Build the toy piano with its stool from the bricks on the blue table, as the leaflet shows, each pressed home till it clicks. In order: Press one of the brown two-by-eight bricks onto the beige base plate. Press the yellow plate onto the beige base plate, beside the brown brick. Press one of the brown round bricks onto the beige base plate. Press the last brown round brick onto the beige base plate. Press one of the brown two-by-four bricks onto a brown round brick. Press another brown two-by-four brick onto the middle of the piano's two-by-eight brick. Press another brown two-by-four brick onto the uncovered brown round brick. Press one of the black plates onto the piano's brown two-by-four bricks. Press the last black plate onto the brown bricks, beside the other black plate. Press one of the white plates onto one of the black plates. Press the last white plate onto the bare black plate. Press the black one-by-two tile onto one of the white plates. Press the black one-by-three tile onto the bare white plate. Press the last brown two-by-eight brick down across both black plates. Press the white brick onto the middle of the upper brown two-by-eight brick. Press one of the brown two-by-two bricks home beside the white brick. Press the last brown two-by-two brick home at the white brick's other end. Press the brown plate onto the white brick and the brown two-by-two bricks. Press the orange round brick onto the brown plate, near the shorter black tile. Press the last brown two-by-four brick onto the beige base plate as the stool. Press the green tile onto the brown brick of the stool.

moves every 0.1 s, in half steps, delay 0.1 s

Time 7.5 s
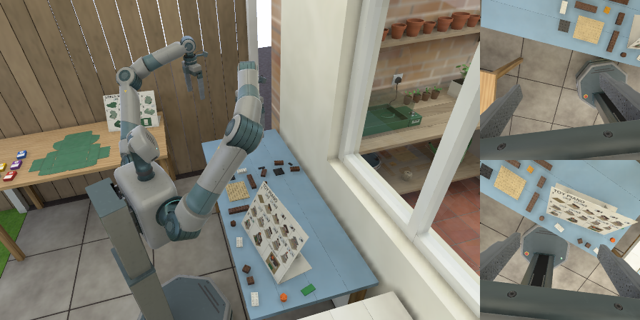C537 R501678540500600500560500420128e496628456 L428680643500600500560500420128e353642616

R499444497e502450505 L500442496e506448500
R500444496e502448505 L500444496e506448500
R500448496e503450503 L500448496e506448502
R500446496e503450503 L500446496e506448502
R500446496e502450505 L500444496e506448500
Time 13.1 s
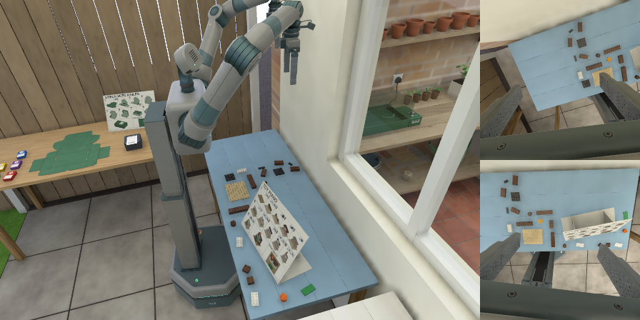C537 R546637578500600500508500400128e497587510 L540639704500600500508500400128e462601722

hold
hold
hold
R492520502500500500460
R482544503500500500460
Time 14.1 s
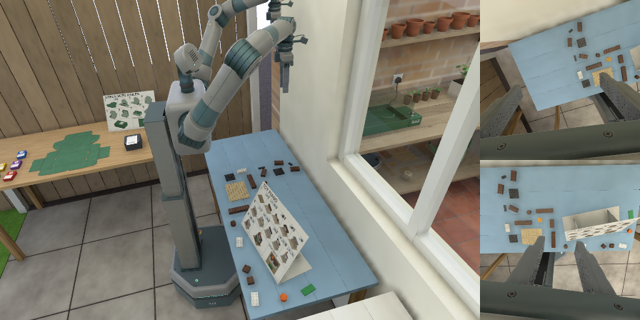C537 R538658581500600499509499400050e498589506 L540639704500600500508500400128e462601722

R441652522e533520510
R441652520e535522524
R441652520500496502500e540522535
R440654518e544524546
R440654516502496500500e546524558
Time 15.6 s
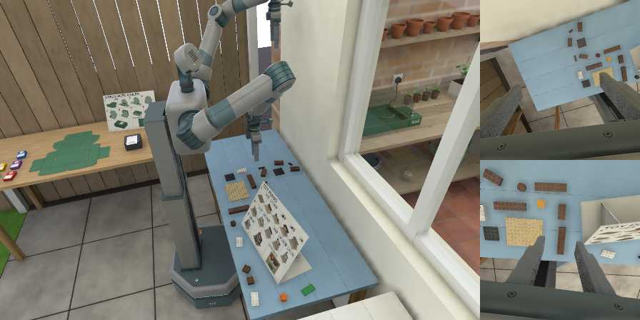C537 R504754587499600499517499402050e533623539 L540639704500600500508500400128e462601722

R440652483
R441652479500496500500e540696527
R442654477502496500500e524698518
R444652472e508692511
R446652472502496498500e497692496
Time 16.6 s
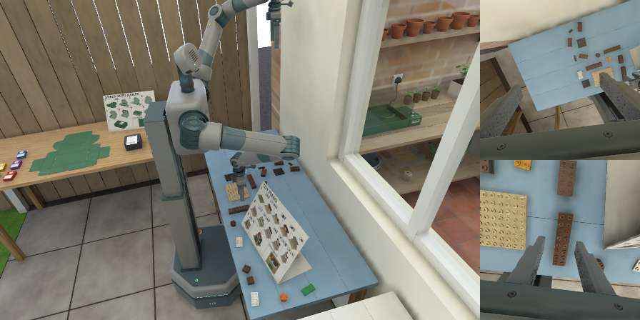C537 R481818579500600500522500402050e540708537 L540639704500600500508500400128e462601722

R484544491e468566449
hold
hold
hold
hold
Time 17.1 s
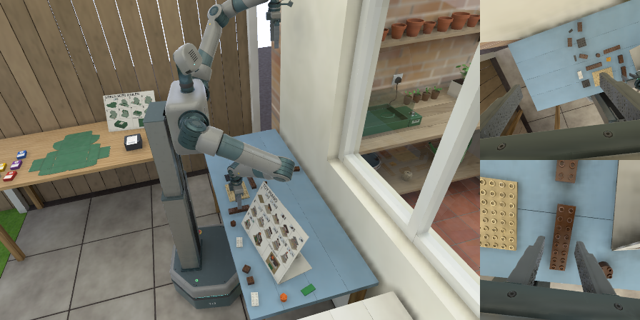C537 R477829577500600500523500403050e534724527 L540639704500600500508500400128e462601722

hold
hold
hold
R497498496
hold
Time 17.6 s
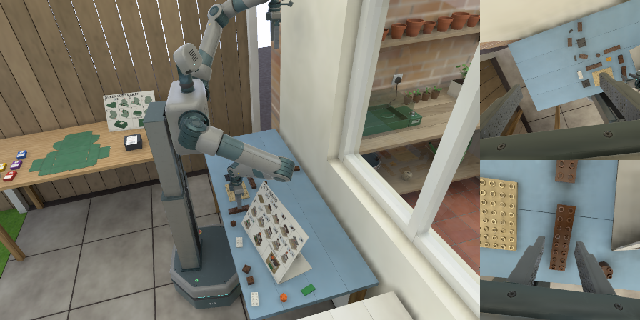C537 R477829577500600500522500403050e534724527 L540639704500600500508500400128e462601722

R497498495
hold
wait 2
R500522498500498498500e489522484
R499546496e473546469
R499556494e463558456
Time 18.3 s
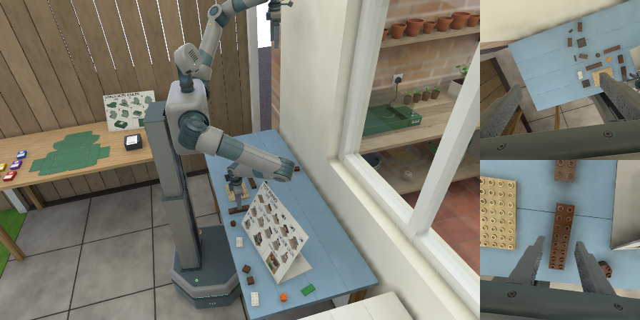C537 R477829577500600500523500403050e533724526 L540639704500600500508500400128e462601722

R499548496502498500500e462552454
R499532496e470540461
R498520498502500500460e478528470
R500510498500500500460e486516482
R500502500500500500460
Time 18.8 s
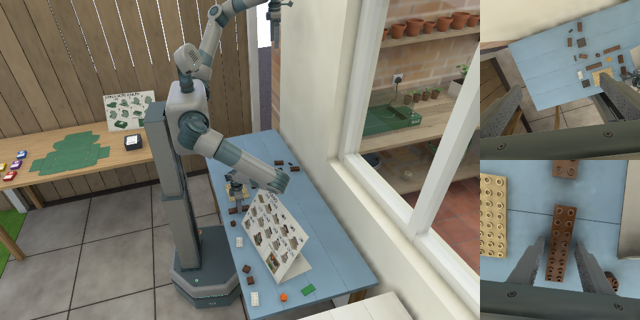C537 R477839576500600500524500403031e526735517 L540639704500600500508500400128e462601722

hold
R498498498500502500500
R496482503500508500500e493506485
R494466511500518500500e483516475
R489454535502542500500e473532485
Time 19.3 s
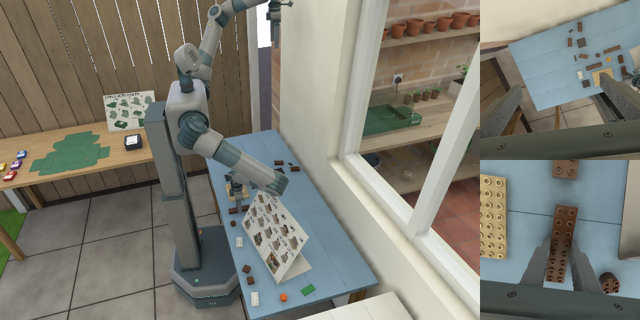C537 R477839576500600500523500403030e525736516 L540639704500600500508500400128e462601722

R481454559502564498500e465548509
R474462576500584498500
R474472583500592500500e456560547
R475480582500596500500e453558550
R475486580502596500500e447560549
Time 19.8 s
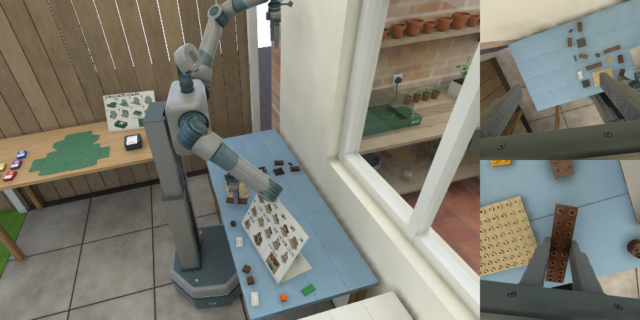C537 R474830588500600500477500403030e517746518 L540639704500600500508500400128e462601722

R475488578502596498500
R473492579502596498500
R475496578500590498500
R474502576500582500500e438546559
R479512569502570500500e459530559
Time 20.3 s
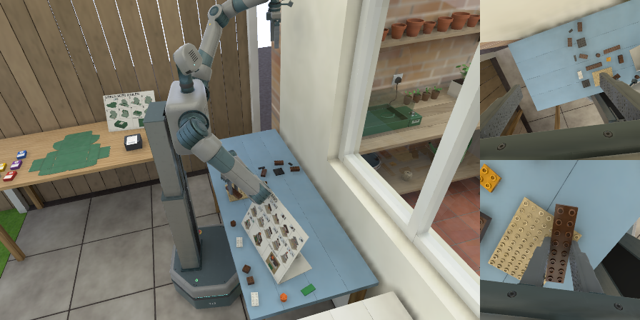C537 R469828605500600499419500441030e504759529 L540639704500600500508500400128e462601722

R483522556502556498500e482510553
R489530535502536498500e493504536
R495528515
R498518502502506500500
R498508498
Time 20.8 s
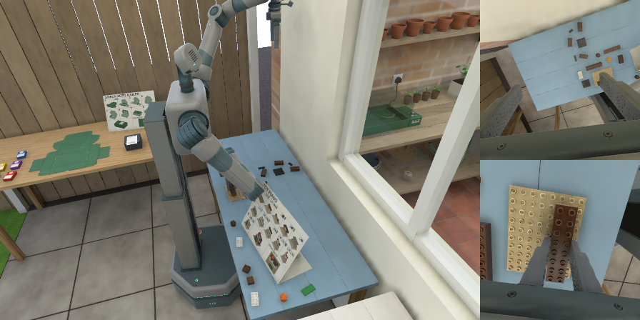C537 R466833617501600499403500475030e499763539 L540639704500600500508500400128e462601721

hold
hold
hold
hold
hold
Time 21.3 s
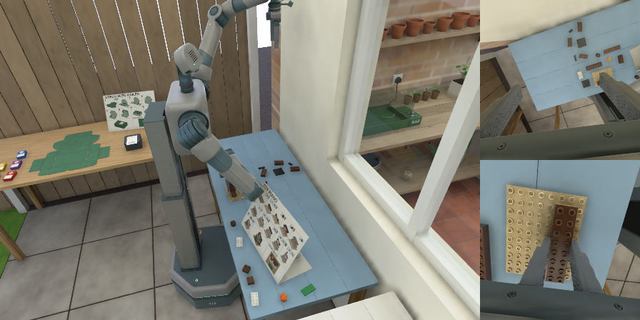C537 R466834617500600500403500476030e498763539 L540639704500600500508500400128e462601721

R498504498
R498510498
R498512498500498500500
R498510498
R498508498
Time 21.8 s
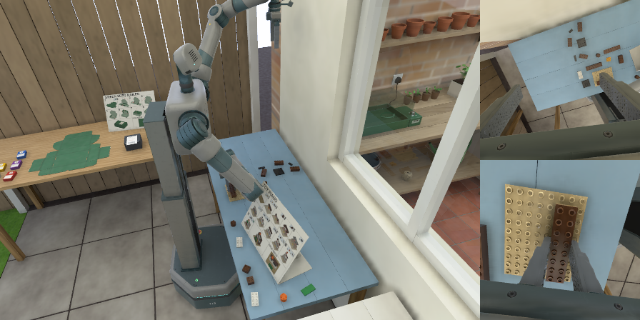C537 R465836617500600500403500475030e498764539 L540639704500600500508500400128e462601721

R500508498
R500508498
R499508496
R498504498
R498502498
R498500498
hold
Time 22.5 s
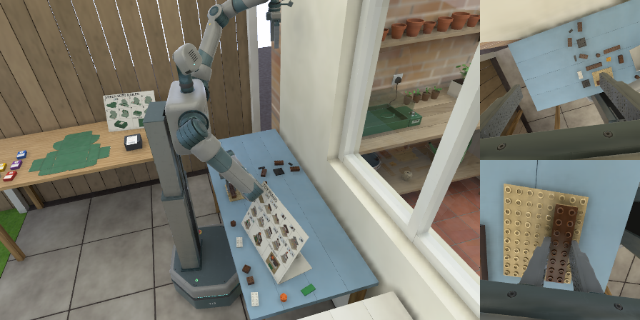C537 R466837617500600500403500475030e498764539 L540639704500600500508500400128e462601722

hold
R497500496500500500511
hold
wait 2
R500496498
R500478498
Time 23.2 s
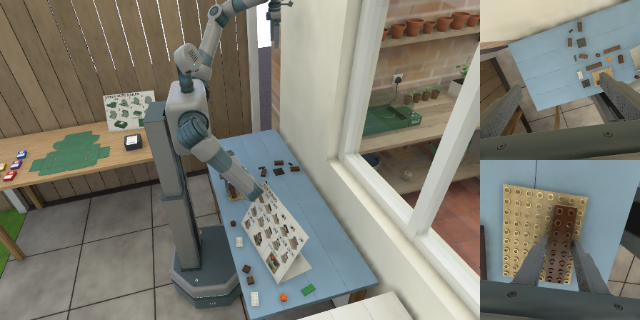C537 R465837616500600500403500475041e498764538 L540639704500600500508500400128e462601721

R500460500
R500460500
hold
hold
R498498498
